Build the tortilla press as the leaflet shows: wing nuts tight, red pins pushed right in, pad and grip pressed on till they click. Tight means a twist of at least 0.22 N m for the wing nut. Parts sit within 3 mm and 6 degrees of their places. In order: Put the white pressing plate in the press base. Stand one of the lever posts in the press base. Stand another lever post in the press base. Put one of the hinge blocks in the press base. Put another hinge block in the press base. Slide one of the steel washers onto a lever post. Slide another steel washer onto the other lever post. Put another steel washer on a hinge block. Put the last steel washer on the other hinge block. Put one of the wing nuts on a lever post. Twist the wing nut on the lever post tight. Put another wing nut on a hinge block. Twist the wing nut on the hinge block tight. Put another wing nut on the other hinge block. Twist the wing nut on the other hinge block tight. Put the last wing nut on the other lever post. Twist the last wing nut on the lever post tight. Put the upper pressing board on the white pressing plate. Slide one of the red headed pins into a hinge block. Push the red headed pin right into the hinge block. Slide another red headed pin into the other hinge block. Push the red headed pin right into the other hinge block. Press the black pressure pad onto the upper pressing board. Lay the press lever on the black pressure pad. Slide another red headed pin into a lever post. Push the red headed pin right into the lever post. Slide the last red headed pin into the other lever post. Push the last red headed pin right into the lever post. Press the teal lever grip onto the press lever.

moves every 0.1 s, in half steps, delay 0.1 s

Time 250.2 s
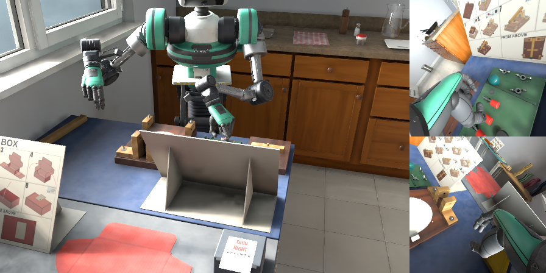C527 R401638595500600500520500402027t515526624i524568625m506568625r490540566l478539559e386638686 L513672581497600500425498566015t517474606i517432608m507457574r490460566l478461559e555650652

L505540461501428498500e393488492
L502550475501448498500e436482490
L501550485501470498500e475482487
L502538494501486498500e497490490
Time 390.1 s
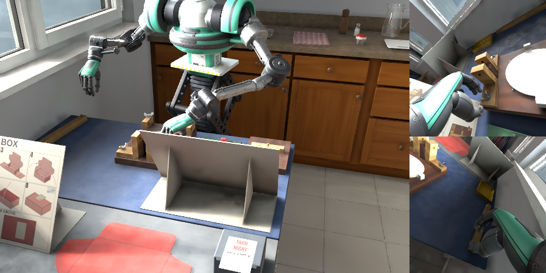C527 R375653667501600500467500406028t515525625i524568625m506568625r490541566l479539560e403622771 L472666570484599496594517528037t511479624i524428625m506426625r490460566l478460559e577611622

L612492526504466495500
L612498526504464495500
L612502526505464493500
L612502526506464496500
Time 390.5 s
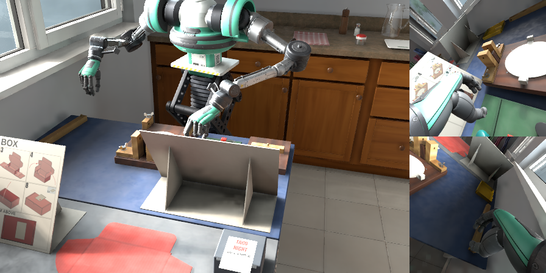C527 R375653667501600500467500406028t515525625i524568625m506568625r490541566l479539560e403622771 L496664576489599494584513552043t515482625i523425626m506425625r490460566l478460559e596593630

L612500526506464496500
L611500528506466496500
L611500528506466496500
L612500526506464496500
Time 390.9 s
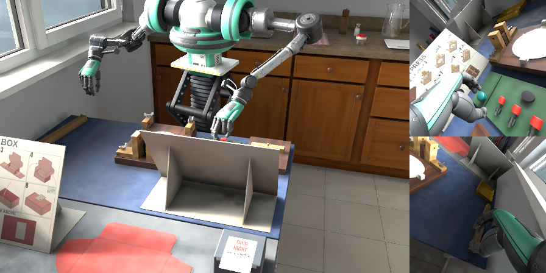C527 R375653668501600500467500406028t515525625i524568625m506568625r490541566l479539560e403622771 L520665582493600496569507572043t515482625i523425626m506425625r490460566l478460559e601566636

L614500525506462496500
L614502525506462496500
L610508523505464498500
L604522523505466498500
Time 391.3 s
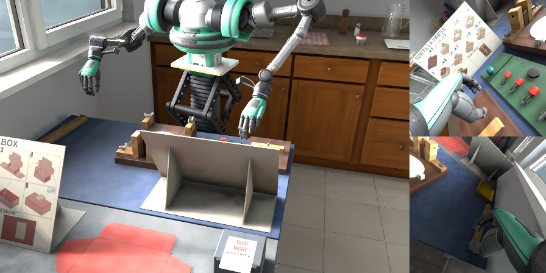C527 R375653668501600500467500406028t515525625i524568625m506568625r490541566l479539560e403622771 L544665587497600499547502588043t515482625i523425626m506425625r490460566l478460559e605556647

L588534520505472498500
L557540513505482498500
L528538505
L510526501501498498500
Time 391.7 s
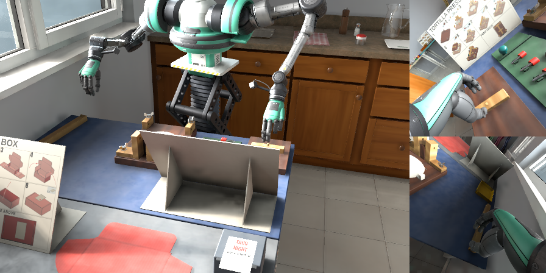C527 R375653668501600500467500406028t515525625i524568625m506568625r490541566l479539560e403622771 L560672591498600502531499595043t515482625i523425626m506425625r490460566l478460559e607558650

L503512499
L499504502
hold
hold
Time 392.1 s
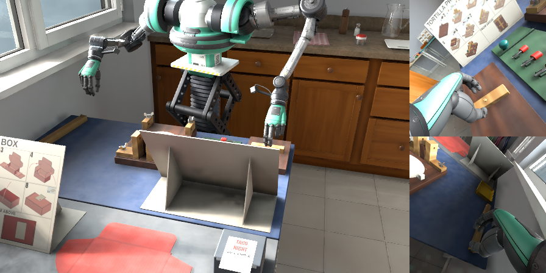C527 R375653668501600500467500406028t515525625i524568625m506568625r490541566l479539560e403622771 L561675591499600502531499595043t515482625i523425626m506425625r490460566l478460559e607560650

hold
hold
L497514503500498500500
L494526506500496500500
L494530504
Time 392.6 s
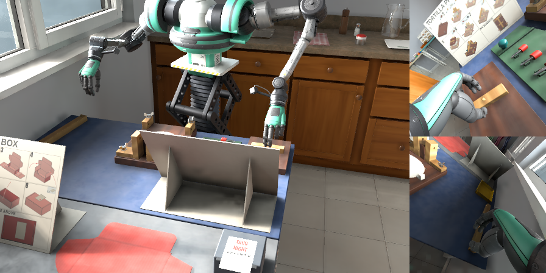C527 R375653668501600500467500406028t515525625i524568625m506568625r490541566l479539560e403622771 L560678592499600502529499596043t515482625i523425626m506425625r490460566l478460559e607562649

L497528501
L500522500
L500512500
hold
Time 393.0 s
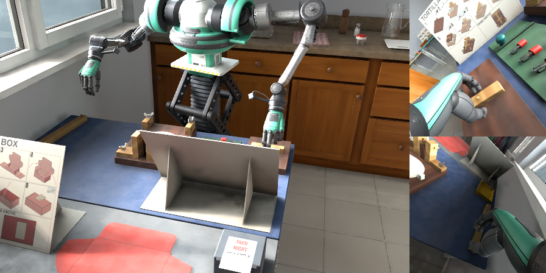C527 R375653667500600500467500406028t515525625i524568625m506568625r490541566l479539560e403622771 L560682592499600502529499596043t515482625i523425626m506425625r490460566l478460559e607566647

hold
Lt500495500i500503500m500502500
Lt500493500i500505500m500504500
Lt500493500i500506500m500504500
Lt500495500i500506500m500504501
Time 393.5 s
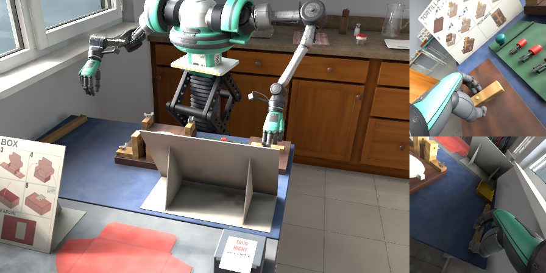C527 R375653668500600500467500406028t515525625i524568625m506568625r490541566l479539560e403622771 L559683592499600502529499596034t515477625i523429626m506427625r490460566l478460559e607566647

Lt500495500i500506500m500504501
Lt500495500i500506500m500505500
Lt500495500i500506500m500506500
Lt500500499i500501499m500506499
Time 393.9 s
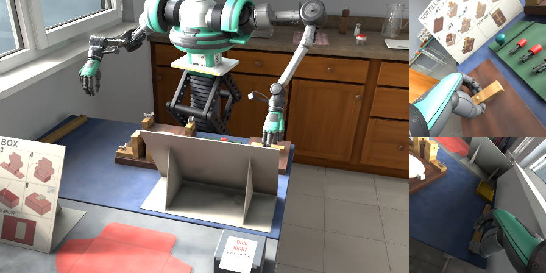C527 R375653668500600500467500406028t515525625i524568625m506568625r490541566l479539560e403622771 L559682592499600502529499596024t515472625i524434626m506433626r490460566l478460559e607566647

Lt500497499i500504499m500501499
Lt501484495i499510497m500506497r500500499l501500499
Lt503471490i498516495m499512495r500500497l500500497
Lt504463484i497520493m499516493l501500497
Lm499516493r500500497
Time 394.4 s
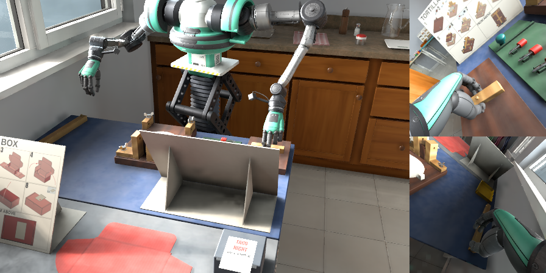C527 R375653667500600500467500406028t515525625i524568625m506568625r490541566l479539560e403622771 L559683592499600502529499596020t515471624i524436626m506435625r490460564l479460557e607566647

Lt504465485r500500497l501499498
Ll500500498
Lr500500497l500500498
hold
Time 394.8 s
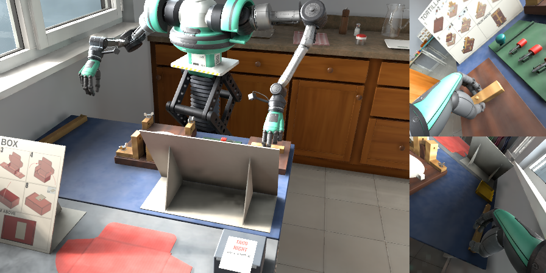C527 R375653667500600500467500406028t515525625i524568625m506568625r490541566l479539560e403622771 L559683592499600502529499596020t515470624i524436626m506435625r490460560l479460554e607566647

L500496500r500499497l500499498
L498474499
L489448494
L462426482r500499499l500499498
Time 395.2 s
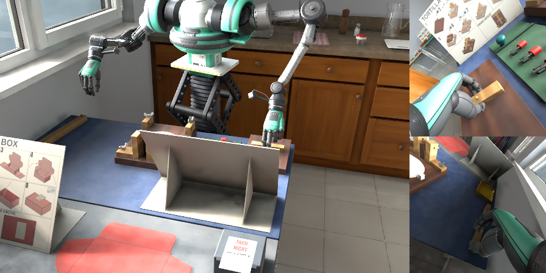C527 R375653667500600500467500406028t515525625i524568625m506568625r490541566l479539560e403622771 L559678591499600502529498596020t515470624i524435626m506435625r490459558l479459552e607563648

L431414474499500502500
L404424471
L390442470497500501500i497520492r499499499
L383454476
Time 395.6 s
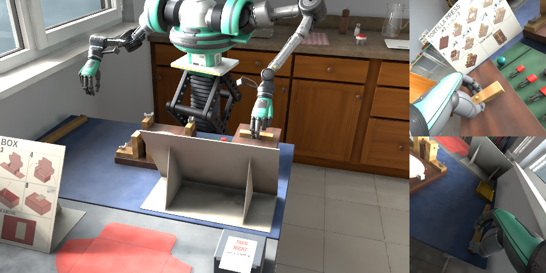C527 R375653667500600500467500406028t515525625i524568625m506568625r490541566l479539560e403622771 L541664585498600502529499596020t515470624i524436626m506435625r490458557l478458551e605561644

L381456484
L381458495
L380456505
L379456513496500501500
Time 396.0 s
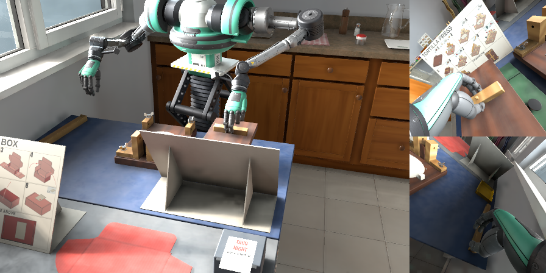C527 R375653667500600500467500406028t515525625i524568625m506568625r490541566l479539560e403622771 L516656584499600501529499596020t514470624i524436626m506435625r490458556l478458551e601578633

L381456520e442594442
L384456530e427588443
L386456537497502501500e413584446
L389458546e401576451
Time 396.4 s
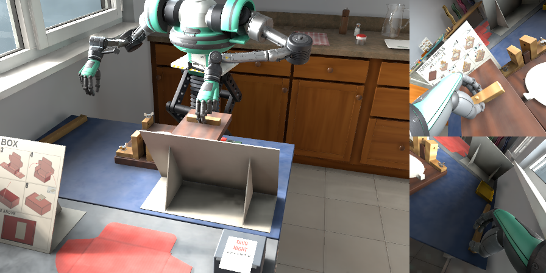C527 R375653667500600500467500406028t515525625i524568625m506568625r490541566l479539560e403622771 L491647589498600500529501596020t514470624i524436626m506435625r490458556l478458551e585598621

L391458551497500501500e389564455
L391462558e380552461
L394472563497500501500e376544472
L401490565e381538484
